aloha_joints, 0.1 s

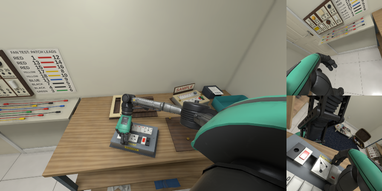R joints 46 37 -57 70 -88 92 72, 435 -194 61, 0 0 -100, -66 75 0, 60, tips 15 9 124, 24 84 125, 6 84 125, -10 41 61, -21 39 56. L joints 50 107 -44 102 102 -56 0, 424 520 378, 0 -1 -100, -100 0 0, 55, tips 15 -12 124, 24 -81 126, 6 -82 125, -10 -40 66, -21 -39 60. Torso joints 413. Base. Head -35 37. Camera 93 -50 637, 64 -46 -61, -58 -82 1
[0.871, 1.872, -0.776, 1.783, 1.789, -0.980, 0.001, 0.57, 0.015, -0.012, 0.124, 0.024, -0.081, 0.126, 0.006, -0.082, 0.125, -0.010, -0.040, 0.066, -0.021, -0.039, 0.060, 0.801, 0.647, -0.987, 1.227, -1.538, 1.608, 1.254, 0.63, 0.015, 0.009, 0.124, 0.024, 0.084, 0.125, 0.006, 0.084, 0.125, -0.010, 0.041, 0.061, -0.021, 0.039, 0.056, 0.413, 0.000, 0.000, 0.000, -0.617, 0.641]

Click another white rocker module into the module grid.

[0.872, 1.874, -0.777, 1.785, 1.790, -0.979, 0.001, 0.57, 0.015, -0.011, 0.124, 0.024, -0.082, 0.126, 0.006, -0.082, 0.125, -0.010, -0.040, 0.066, -0.021, -0.039, 0.060, 0.834, 0.696, -0.982, 1.330, -1.550, 1.631, 1.330, 0.60, 0.015, 0.011, 0.125, 0.024, 0.082, 0.126, 0.006, 0.083, 0.125, -0.010, 0.039, 0.064, -0.021, 0.039, 0.057, 0.413, 0.000, 0.000, 0.000, -0.617, 0.641]
